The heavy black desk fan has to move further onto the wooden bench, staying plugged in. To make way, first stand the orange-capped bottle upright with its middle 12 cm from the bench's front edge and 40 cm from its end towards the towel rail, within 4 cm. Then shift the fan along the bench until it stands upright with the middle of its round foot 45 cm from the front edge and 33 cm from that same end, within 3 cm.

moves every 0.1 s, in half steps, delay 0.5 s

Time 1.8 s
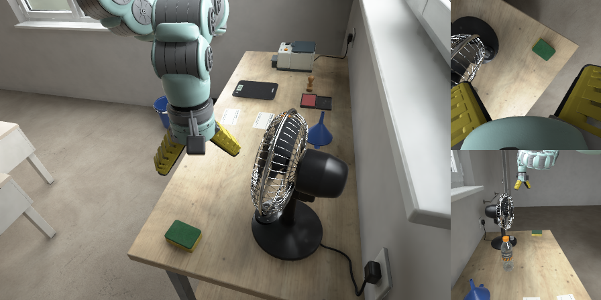C542 R483581335499600497406498466087e490532376

hold
R516494497497496496500e502506500
R537486493495490493500e505510503
R562478493492484489500e509506506
R584472493489480486500e514498512
R599470497487476484500e519488517
R606472504485472484500e520488519
R608474514485470484500e516494522
R606476524485472484500e516496524
R602480537485470486500e513504528
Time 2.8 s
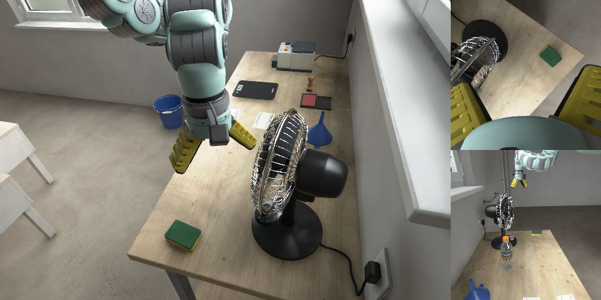C542 R493577334505600493409501458087e491533377

R598484548484470489500e510504535
R594488559484470491500e507508539
R587492570484468491500e503512542
R577498580482468491500e498510549
R570502587482468491500e489510555
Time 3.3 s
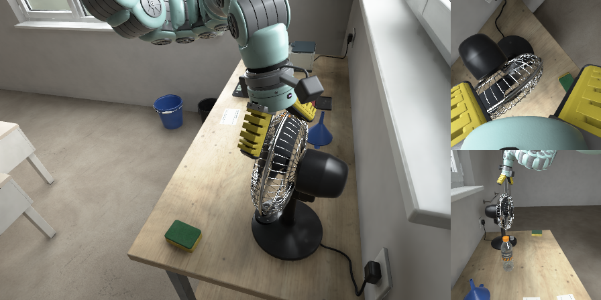C542 R521570337521596483423505436087e496531382

R561508593483470493500e489520551
R553514596483470493500e484522549
R542520602484468493500
R532524604484468493500
R522530604486468492500
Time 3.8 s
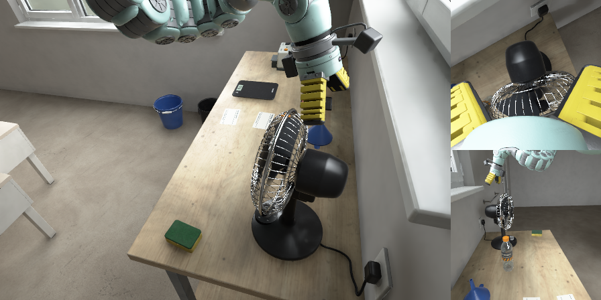C542 R546568357535591476447498415087e498533395

R515536607488468492500
R504544603493470493500
R496550602495470497500
R486556596500472498500
R478560593504474499500
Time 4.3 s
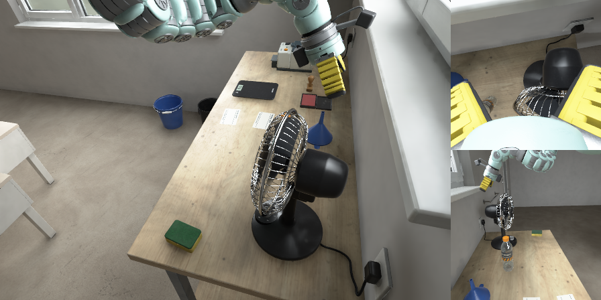C542 R557574384546585475473487405087e493538408

R470564586507478503500
R464568582509480506500
R456572575512482508500
R453574569514484510500
R456572561514486510500
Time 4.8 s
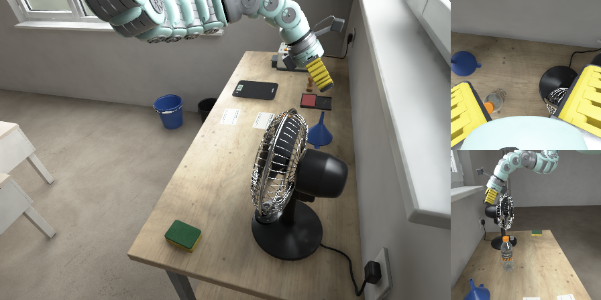C542 R556586408553583483495483402087e487542414

R460564548512490510500
R466552538510494508500
R474538527509496506500
R484524515507496505500
hold
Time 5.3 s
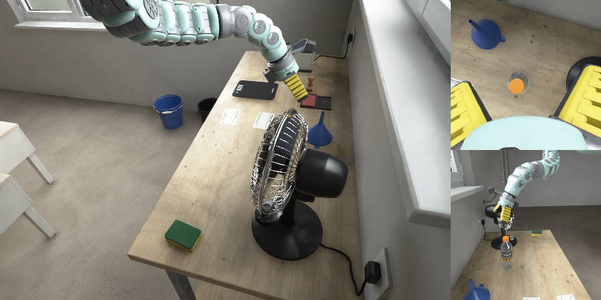C542 R545605428549587499512492401087e481549417

hold
hold
R502504500500500500471
R506520499
R510538496500502498500
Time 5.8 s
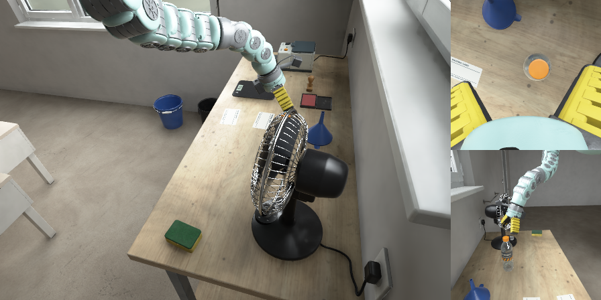C542 R538616435543590507518500402087e480553415

R509552492e537522477
R508558490502502500500e545516476
R508550490502502502500e548506485
R506538491
R506520497
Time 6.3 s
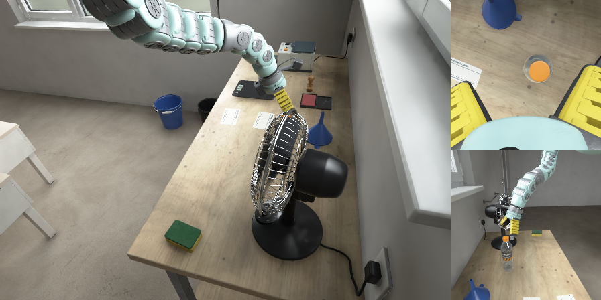C542 R539619435543590507517499401086e482554414

R502506500502502500500
hold
hold
R502500500498500500460
hold
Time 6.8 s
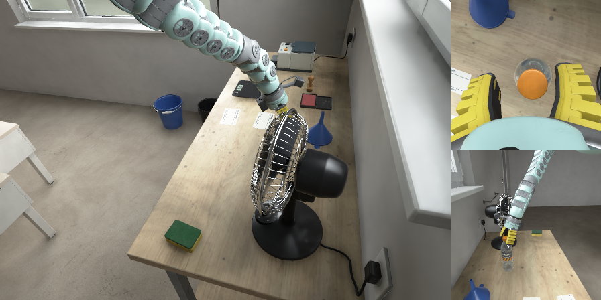C542 R542631432543590506515500401059e495557410

hold
hold
hold
hold
hold
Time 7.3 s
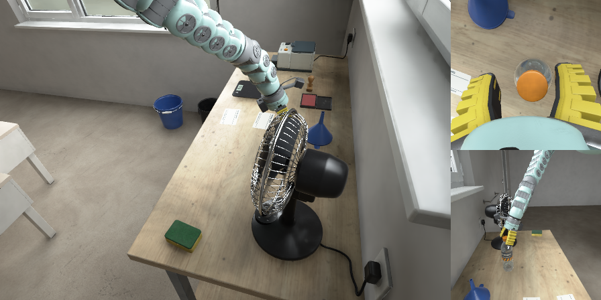C542 R542631433543590506514500401059e494557410

hold
hold
hold
R500498500
R498490500500498500493
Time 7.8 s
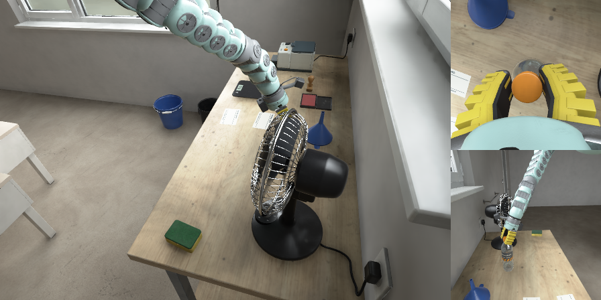C542 R542631432543590506514500401028e495557411

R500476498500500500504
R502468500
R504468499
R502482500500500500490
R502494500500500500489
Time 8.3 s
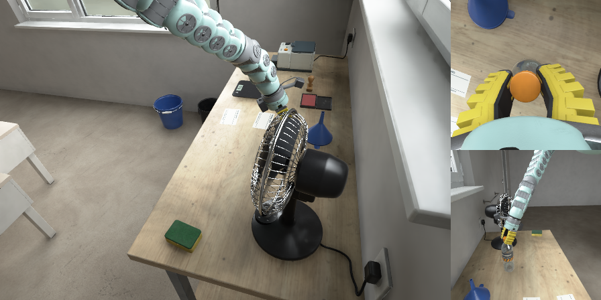C542 R542631432543590506514500401026e495557411

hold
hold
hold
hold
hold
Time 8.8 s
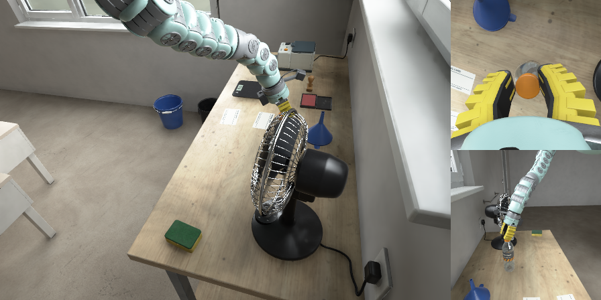C542 R541625432543590506515500401030e490556409

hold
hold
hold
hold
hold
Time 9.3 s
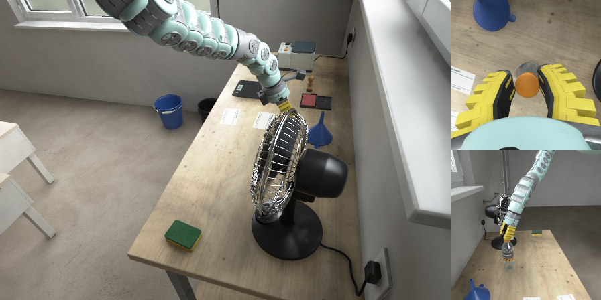C542 R542625432543590506515500401030e490556409

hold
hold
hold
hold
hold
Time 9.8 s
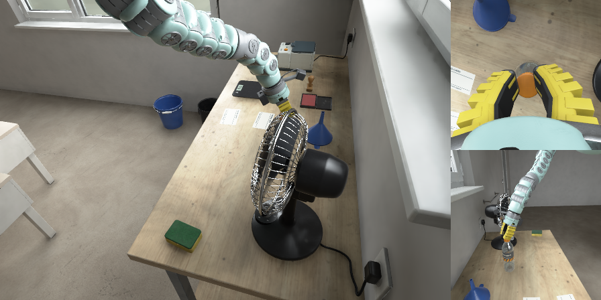C542 R542625432543590506515500401020e490556409

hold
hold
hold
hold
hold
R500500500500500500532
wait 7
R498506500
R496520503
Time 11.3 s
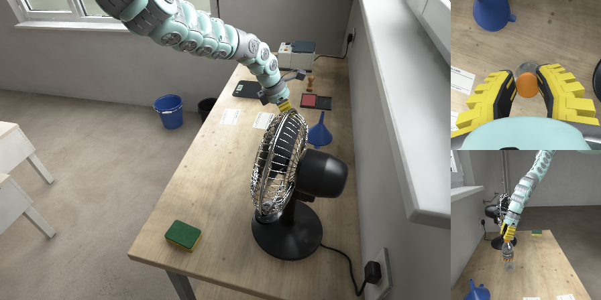C542 R542625432543590506515500401035e490556409

R495530505500498500500
R496530503
R498522502
hold
hold
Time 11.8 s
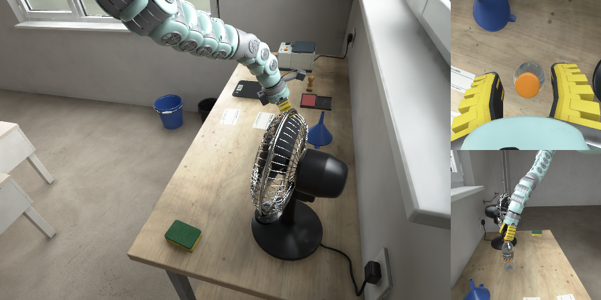C542 R542625432543590506515500401054e490556409

hold
hold
R500500498500500500465
hold
hold
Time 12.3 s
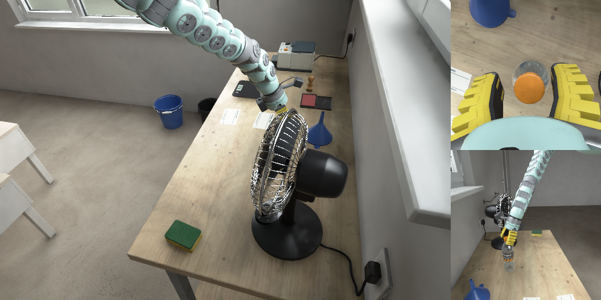C542 R541631433543590506515500401054e495556411

hold
hold
hold
hold
hold
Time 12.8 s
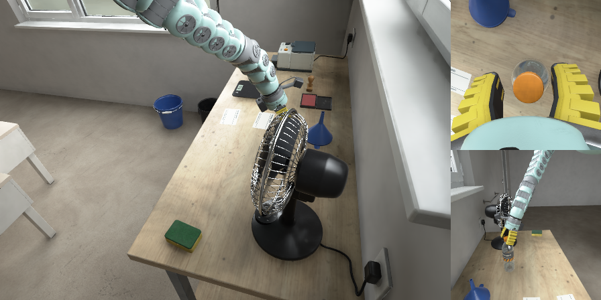C542 R541631433543590506515500401050e494557410

hold
hold
R498498500
R496488501500500500493
R500474502
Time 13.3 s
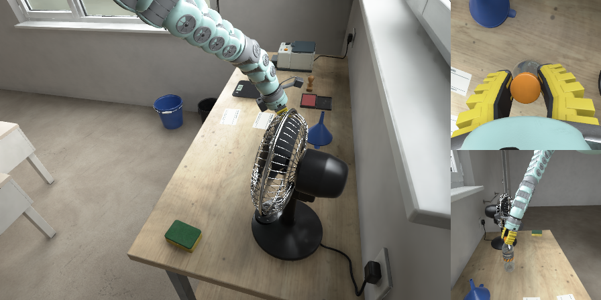C542 R541631433543590506515500401028e494557410

R504468501
R504472499
R504484497
R500496500
hold
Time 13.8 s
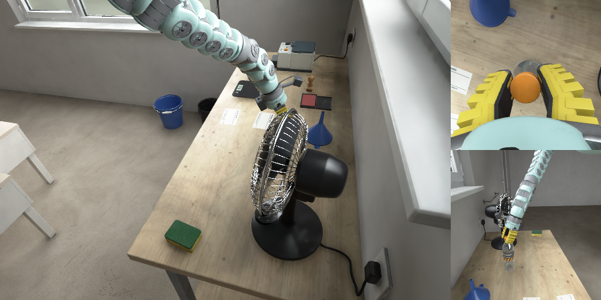C542 R540630433543590507515500401027e493557410

hold
hold
hold
R500496500
R500484500e500484498
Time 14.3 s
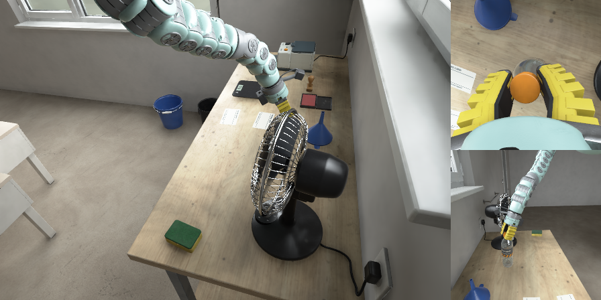C542 R541625433543590507516500401027e490556409

R500468500e500468498
R502456500e498460500
R500458500e496460501
R500470498e504464499
R500486500e508478499
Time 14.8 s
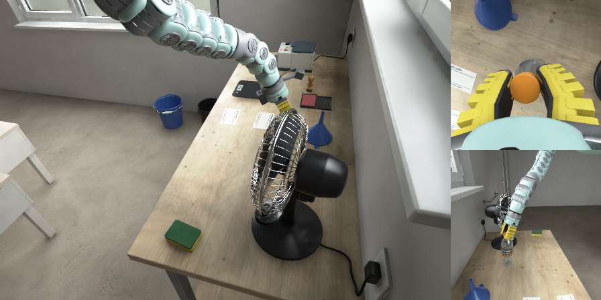C542 R541624433543590507516500401027e490555409

hold
hold
R498500500
hold
R496502499
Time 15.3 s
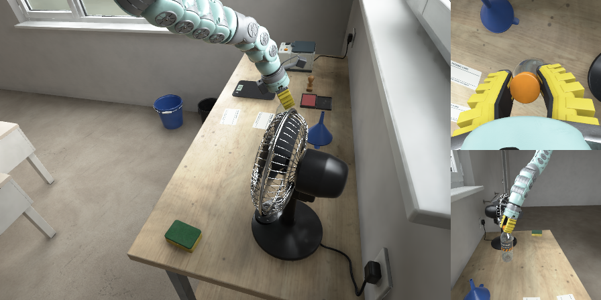C542 R541615433543590506515500401027e490545409

R480504500500496500500
R459506499500490500500
R445508499500488498500
R441512498500486498500
R437514497498486498500e421516526
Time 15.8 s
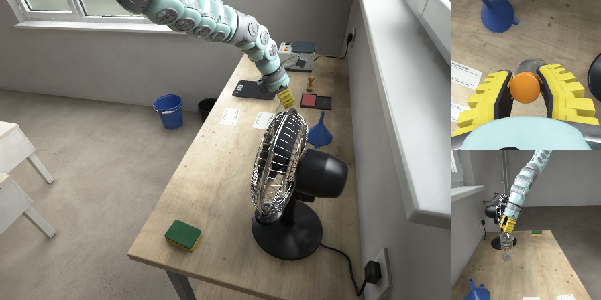C542 R541615433543590507515500401027e490545409

R424514495498482500500e415514523
R408516496498478500500
R398518498496476501500
R394518498496476499504
R396516498498476498500
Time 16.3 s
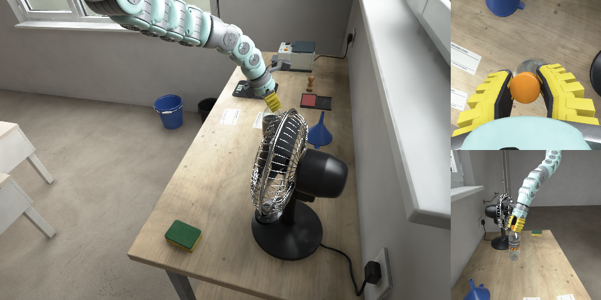C542 R529617433542590512525501403027e475548413

R396516498498474498500
R398514500498474500500
R402514499500476500500
R418520498500482500500
R439528501500486500500
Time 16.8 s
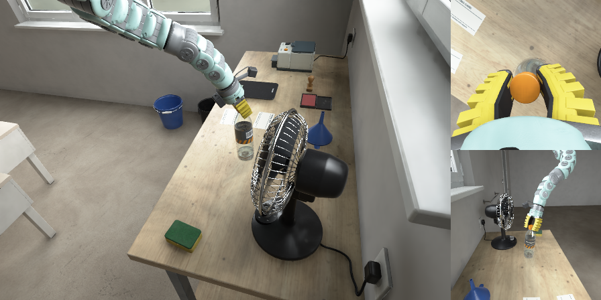C542 R500622433539590521547500411027e447550418

R462530503500490500500
R482528503
R498516500
hold
hold
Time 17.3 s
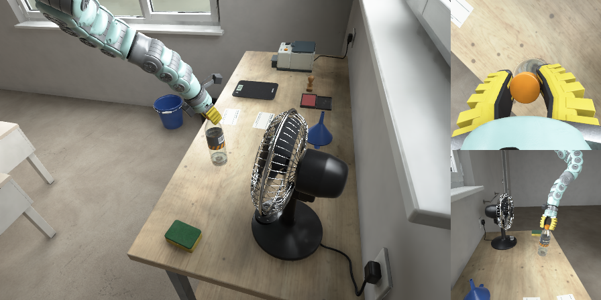C542 R479626433535590527562500421027e431552412

R500500500
R500502500500500500540
hold
hold
hold
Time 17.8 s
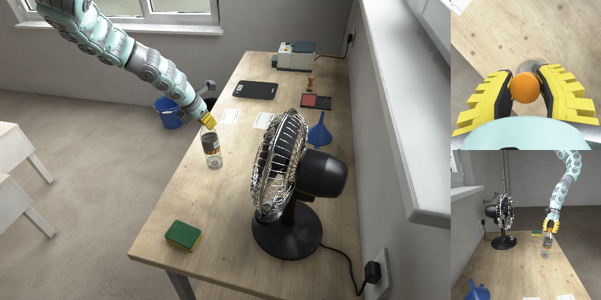C542 R475631433534590528564500423027e429555409

hold
hold
hold
hold
hold
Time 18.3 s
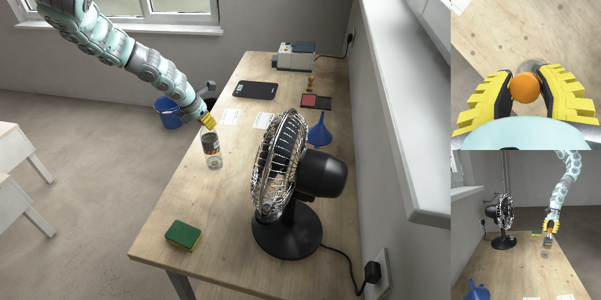C542 R475631433534590528564500423033e429555409

hold
R500498500
R500482500
R500462500
R500450498
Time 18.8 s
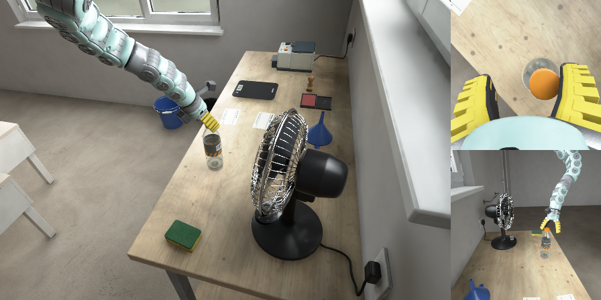C542 R475631433534590528564500423067e429555409

R500450498
R502466498
hold
R502498498
hold
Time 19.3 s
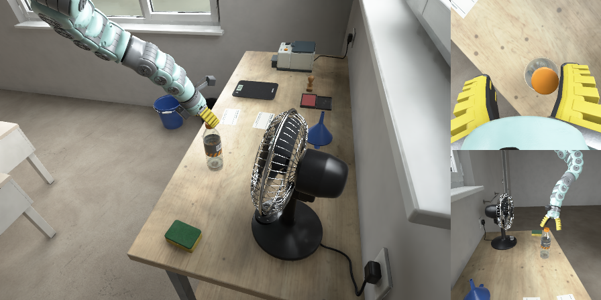C542 R475624433534590529564501423067e426550411

hold
Re496506489
R500500500e494514477
Re494518468
Re496520466
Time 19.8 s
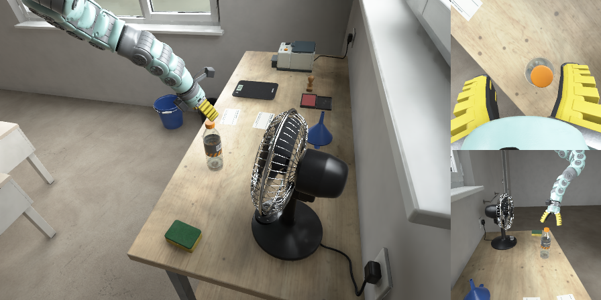C542 R475620433534590529564500423067e426547412

Re498520466
Re502522463
R500498502e506520462
Re508520464
Re512520463
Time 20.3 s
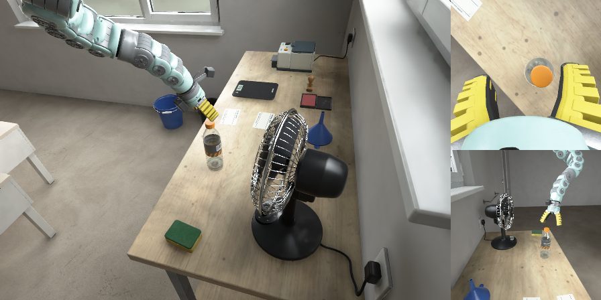C542 R475620433534590528564500423067e425549408

Re516520463
R500500502502498500500e520518464
Re524518465
Re528516465
R503496495500498498460e523510468
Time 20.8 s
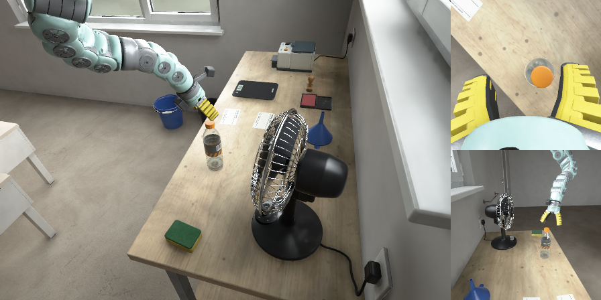C542 R475620433534590528564500423067e425554398

R504490477497494492460
R506486454494488487460
R509482434491484481500
R511476423490480475500
R512474421487478474460
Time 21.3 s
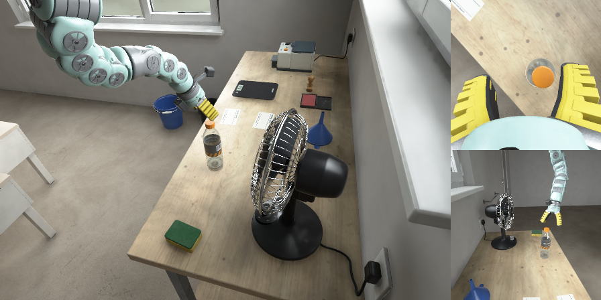C542 R475619432534590529565500424067e432559387

R514474418487476474460
R515474422489476473460
R511476425489478473460
R510478431489480473500
R509478437490480475500e508470430
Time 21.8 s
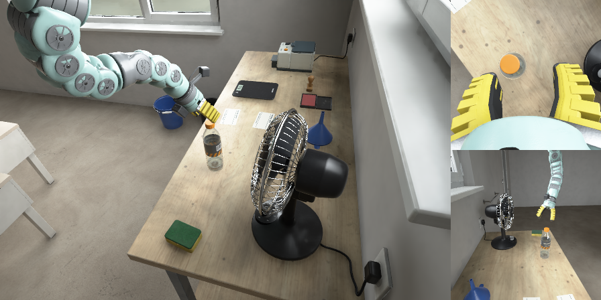C542 R478614416545585527574482435048e430557370

R506482440490482479500e520466431
R504484444493482481500e522462441
R507484446491484481500e522458451
R506484444491484481500e521454458
R506482442493482481500
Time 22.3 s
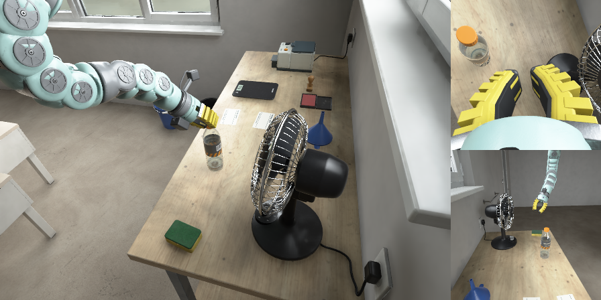C542 R481607396558576530579459454005e430550349

R507482438490480479500
R510480429490480477500
R513476433492480475500e506466464
R513476435492480475500e476472480
R511476435490482475500e465480486
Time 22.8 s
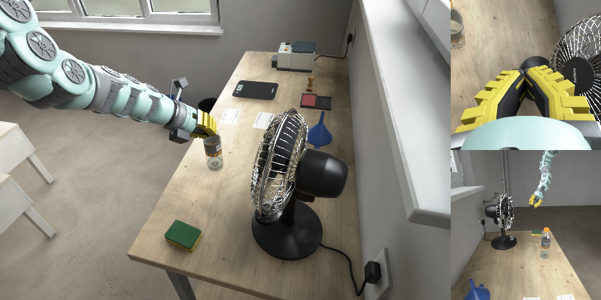C542 R483603383565568534576443469000e436541338

R512476429488480476500e472486481
R512476427490478475500e481492471
R511476425489478473500e491498461
R513474425489478473500e493500459
R515472422489478473500e498506466
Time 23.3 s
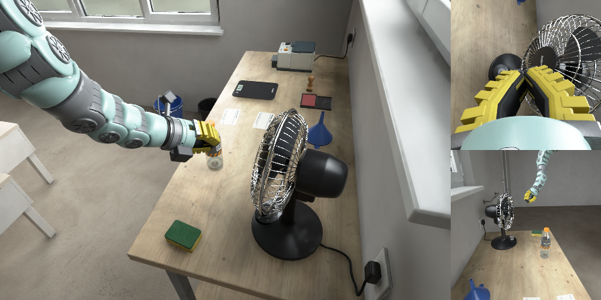C542 R486596363572555542564424492000e437529328

R515474424491480473500
R511478433492482477500e496520489
R509482446493486481500e496530501
R507486458495490485500e499532508
R505492473498492488500
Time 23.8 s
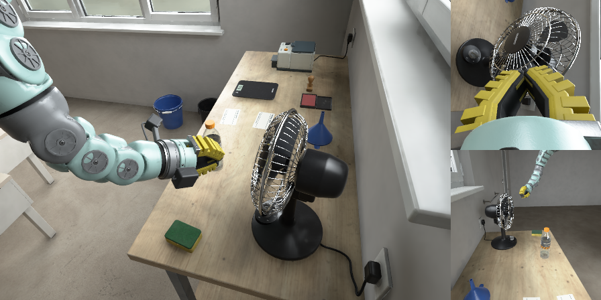C542 R489589343573544553545411512000e435528318

R504496489
hold
hold
R500500500
hold
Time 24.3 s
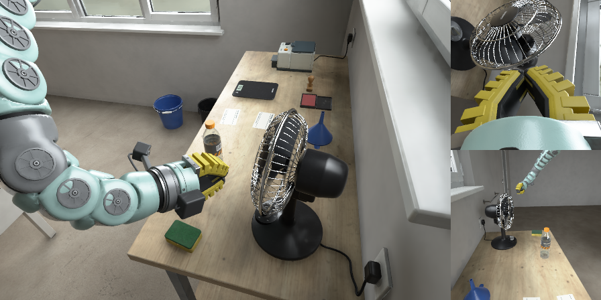C542 R491584329571537560529407523000e435533317

R500506500
R502512502e500516502
R502520502e498522502
R500528500e498528500
R498534498e500534498
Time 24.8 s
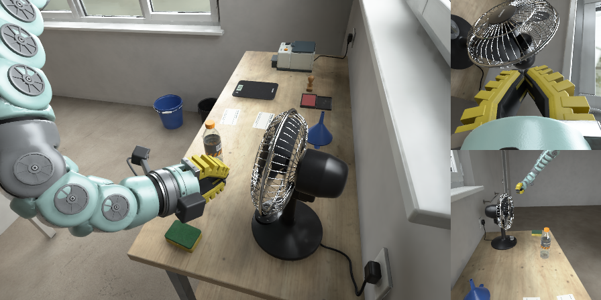C542 R491584328571536560528407523000e436534317

R498544500e500542502
R502550500e503550504
R502552500e503554504
R500548500e500548500
R498546500e498544500
